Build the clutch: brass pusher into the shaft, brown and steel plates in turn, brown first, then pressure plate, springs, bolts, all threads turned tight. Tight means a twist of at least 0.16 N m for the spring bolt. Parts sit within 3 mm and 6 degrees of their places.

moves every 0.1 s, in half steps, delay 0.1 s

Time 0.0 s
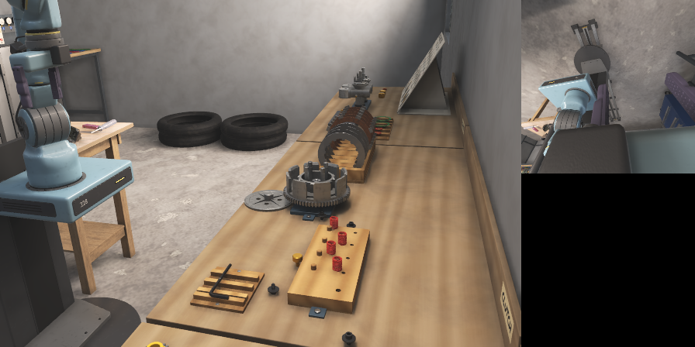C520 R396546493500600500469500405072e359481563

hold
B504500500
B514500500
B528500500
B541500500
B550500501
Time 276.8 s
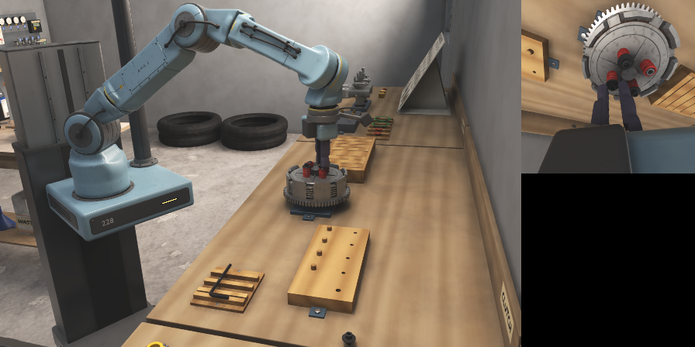C520 R532590497501600500450500586014e464518536

R504500505500390500500
R504500505500390500500
R502500507500388500500
R501500506500390500500
R499498504500390500500
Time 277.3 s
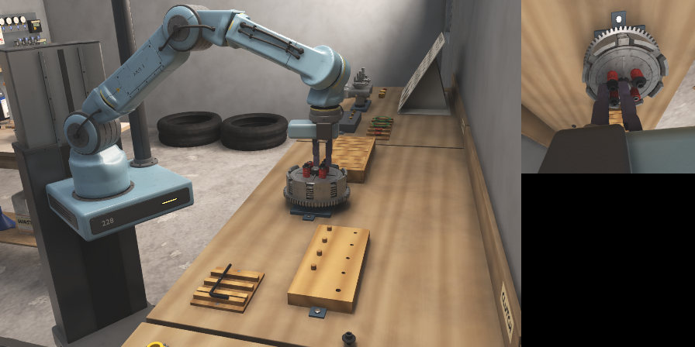C520 R533590498500600500400500499014e461517529

R499498504500388500500
R498500506500388500500
R495500506500388500500
R495500504498390499500
R495500504498392499500
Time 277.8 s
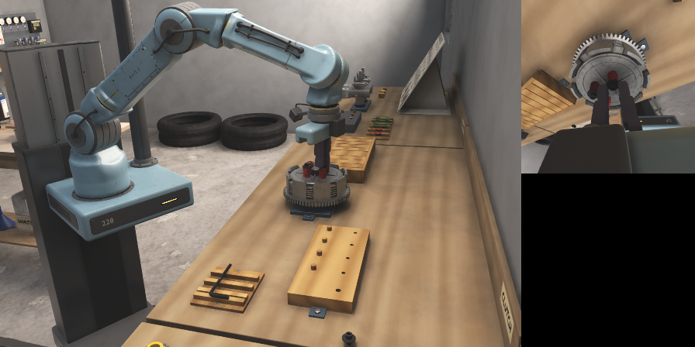C520 R532590499500600500452500412014e458517523

R495500504500392500500
R493500500500392500500
R492502497500394500500
R494500498500396500500
R497500498500396500500
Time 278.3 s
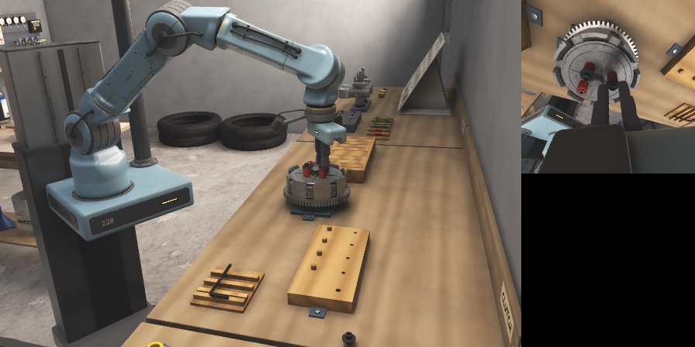C520 R530590499500600500550500413014e455517517

R496500495500394500500
R496500495501396498500
R496500495501398498500
R498500493498398499500
R499500494498398499500
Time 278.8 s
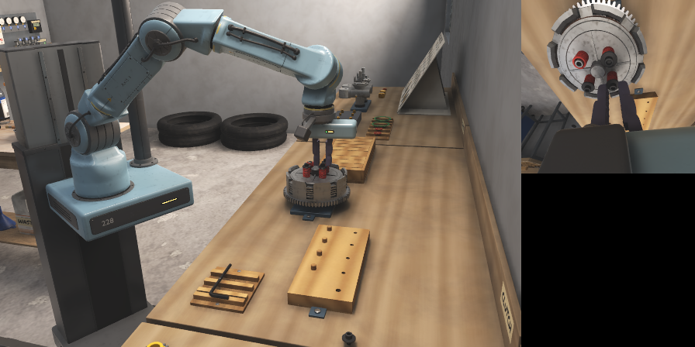C520 R529590498500600500600500494014e452518511

R501500496500400500500
R504500495500400500500
R505500496500422500486e500516480
R503502500500462500500
hold
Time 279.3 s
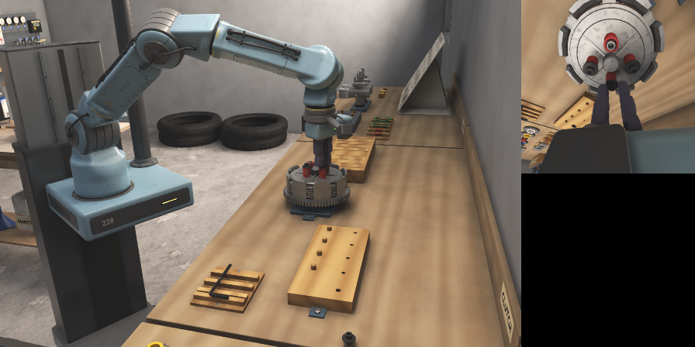C520 R530590497500600500577500563010e451521507

hold
hold
hold
R499502502502544501500
R498502503502586501500
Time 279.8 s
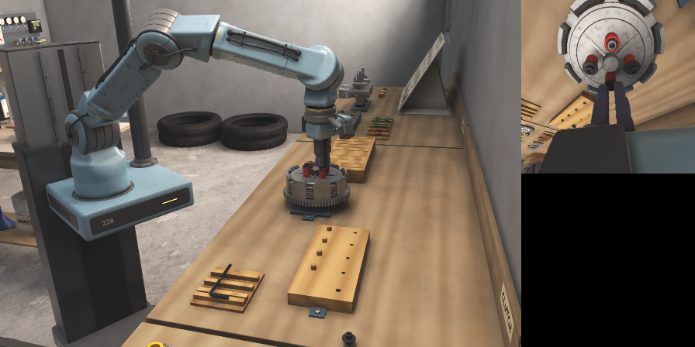C520 R530590497500600500585500553008e452521507

R498502503500602500500
R499502504500604500500
R499502504500604503500
R499502504500602503500
R502502504499602502500
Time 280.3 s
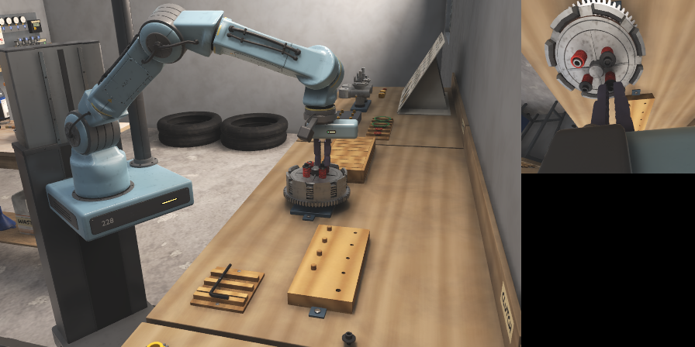C520 R530590498500600500592500460008e453518513

R502502504499604502500
R502502504500606500500
R503502502500606500500
R503502502502606501500
R503502502502608501500
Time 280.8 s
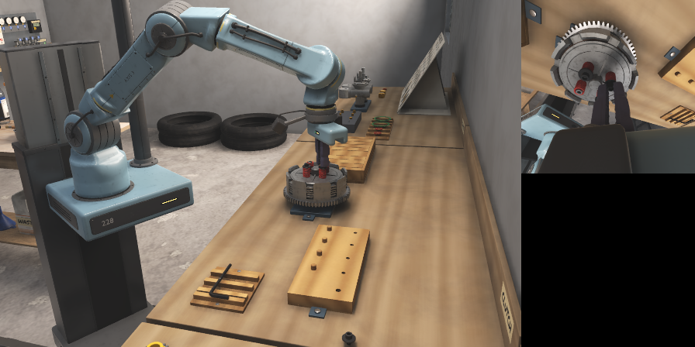C520 R531590499500600500516500401008e456517519

R504502501500606503500
R504502501500606503500
R503502500500606500500
R504502498500606500500e509502514
R504502498502608501500
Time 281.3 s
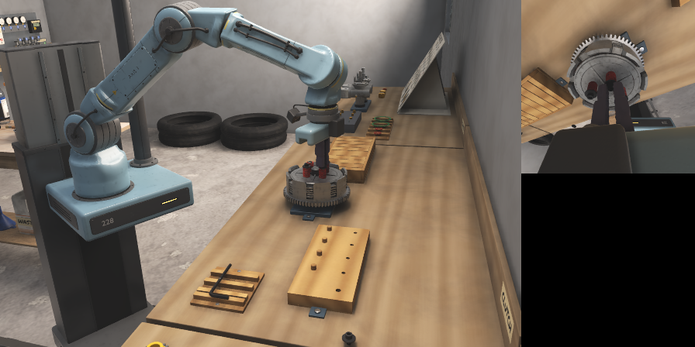C520 R532590499500600500424500435008e459517525

R502502497500610500500
R502504497500610500500
R501504496500612500500
R501504496500610500500
R500504497500610500500
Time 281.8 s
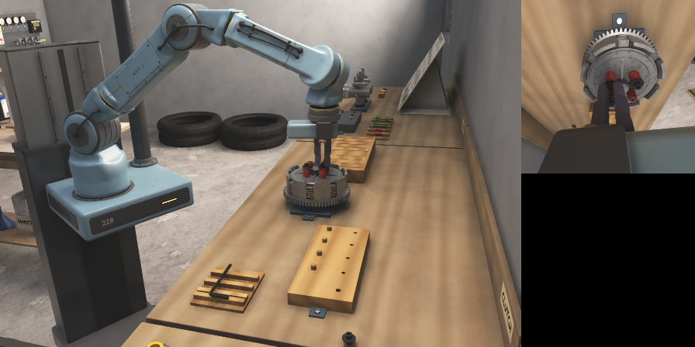C520 R532590498500600500406500534008e462517531

R498504496500612500500
R498504496500612500500
R497504498500612500500
R497504498500612500500
R496504499500612500500
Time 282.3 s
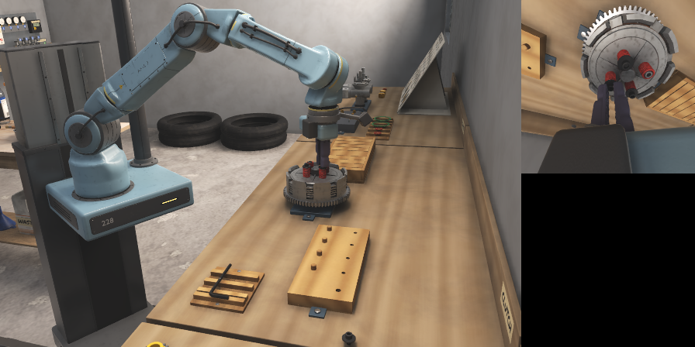C520 R531590497500600500484500599008e465519539

R496504499500610500500
R494504501498614499500
R496504502498616499510
R496504502500580500506
R496502499500532500500
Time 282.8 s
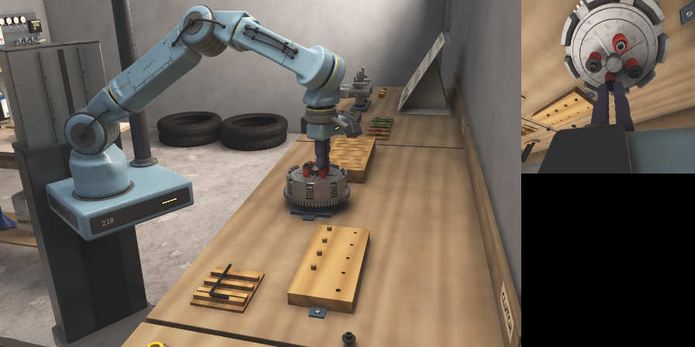C520 R530590497501600500573500568014e469521547

R498502499500474500500
R501502496499420502500
R505500494500394500500
R505500496502388501500
R506500499500388500500
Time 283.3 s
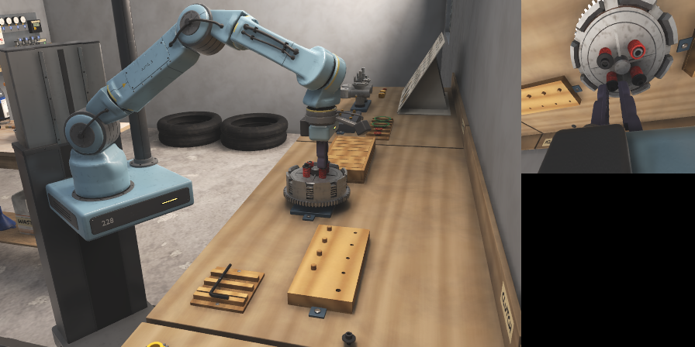C520 R531590496500600500514500599014e466519541

R507500500500386500500
R506498502500388500500
R506500502502388501500
R504500505500388500500
R504500505500388500500
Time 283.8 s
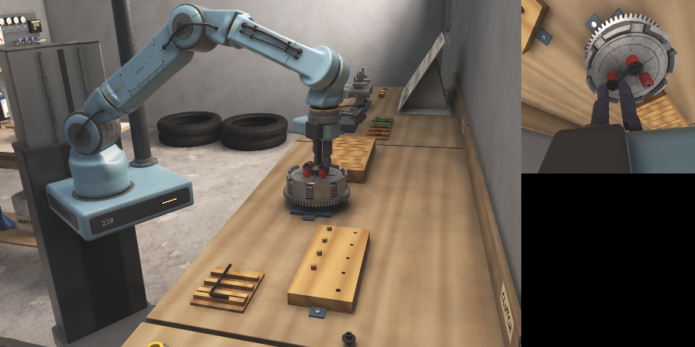C520 R532590497500600500419500559014e463518533

R502500507500390500500
R502500507500390500500
R501500506500390500500
R498500506500388500500
R496500505500386500500
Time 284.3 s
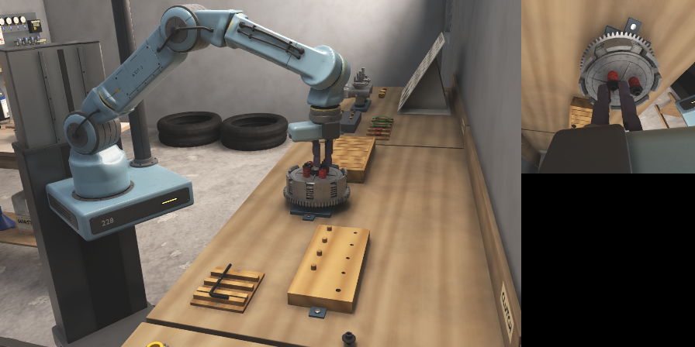C520 R533590499500600500409500459014e460517527

R496498505500388500500
R495500504500392500500
R493502502500394500500
R494500501498396499486
R496500499498422499500
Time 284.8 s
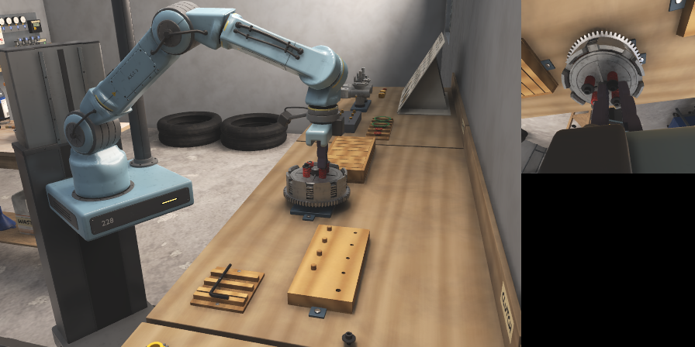C520 R531590499500600500489500401014e457517521

R497500498500466500500
R500502500
hold
R500502500500500500500
hold
hold
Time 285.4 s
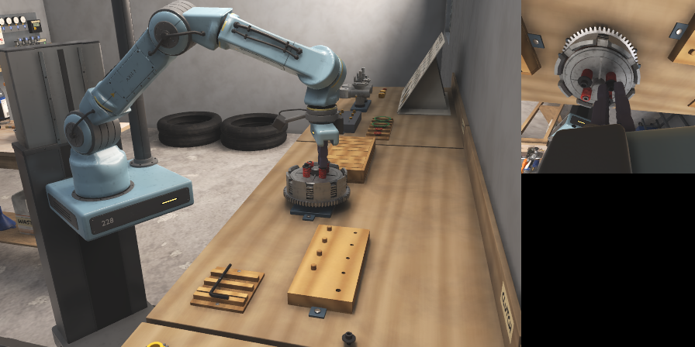C520 R531590499500600500505500400009e456517520

R502502501500528500500
R503502500500572500500e504502508
R503502500502600501500
R503502500502606501500
R504502498500610500500
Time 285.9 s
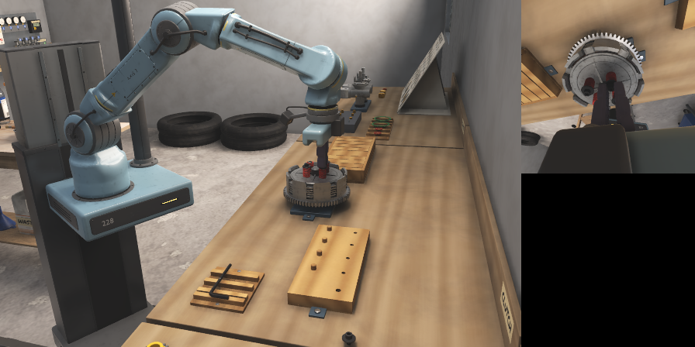C520 R532590499500600500443500418009e458517523

R502502497500610500500
R502502497500610500500
R501502496500612500500
R501502496500612500500
R500502497502610501500
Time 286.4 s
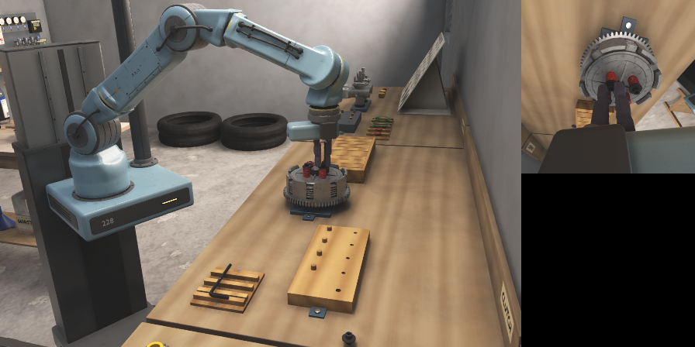C520 R532590498500600500400500510009e461517530

R498504496500612500500
R498504496500612500500
R497504498500612500500
R497504498500612500500
R496504499500612500500
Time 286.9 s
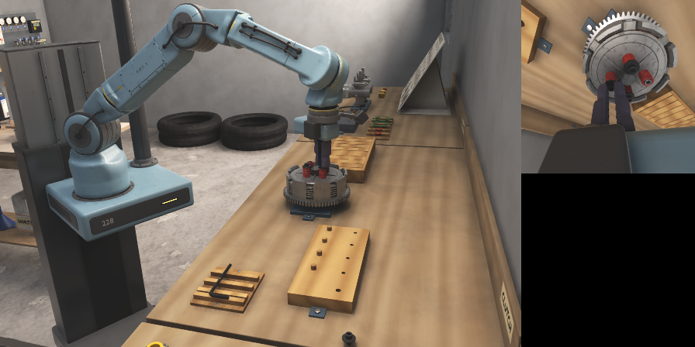C520 R532590497500600500462500592009e465519537

R496504499500610500500
R494504501500612500500
R496504502500612500500
R496504502500612500500
R496502502500586500517
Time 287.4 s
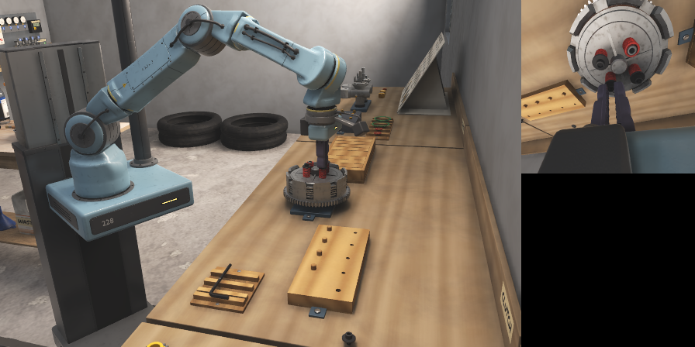C520 R531590497500600501562499578009e468521545

R497502500499540502500
R498502499499486502500
R501502496500432500500
R502500494501402498500
R505498494500394500500
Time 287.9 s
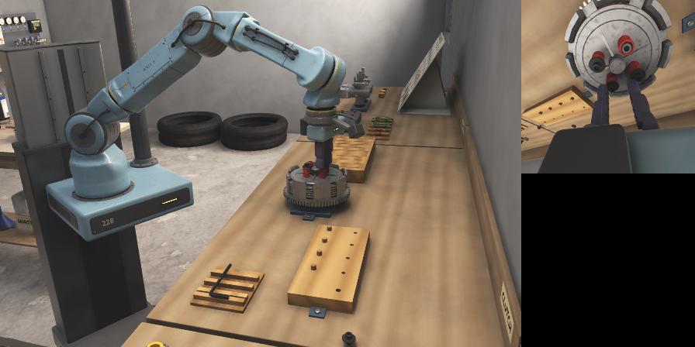C520 R530590496500600500540500592026e467520543

R508498496500394500500
R509500494500392500500
R508500496500394500500
R512500501500394500500
R512500504500394500500
